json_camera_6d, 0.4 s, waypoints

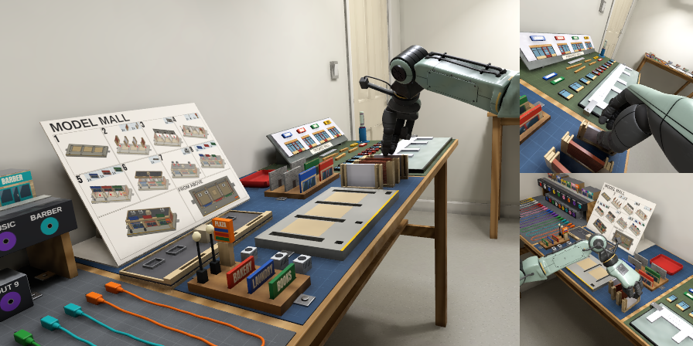R 355 -70 1073, -12 93 34, 46 -26 85, 14, tips 20 40 149, 31 72 150, 8 72 150, -13 49 80. Base. Camera 281, -10 -97 -21
{"arm": {"position": [0.355, -0.070, 1.073], "rotation": [-0.881, -0.260, 0.394, 0.457, -0.256, 0.852], "gripper": 0.014, "thumb": [0.020, 0.040, 0.149], "index": [0.031, 0.072, 0.150], "middle": [0.008, 0.072, 0.150], "ring": [-0.013, 0.049, 0.080]}, "base": [0.000, 0.000, 0.000]}

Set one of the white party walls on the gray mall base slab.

{"arm": {"position": [0.360, -0.042, 1.077], "rotation": [-0.886, -0.257, 0.386, 0.448, -0.258, 0.856], "gripper": 0.013, "thumb": [0.020, 0.039, 0.148], "index": [0.031, 0.072, 0.150], "middle": [0.008, 0.073, 0.150], "ring": [-0.013, 0.049, 0.080]}, "base": [0.000, 0.000, 0.000]}
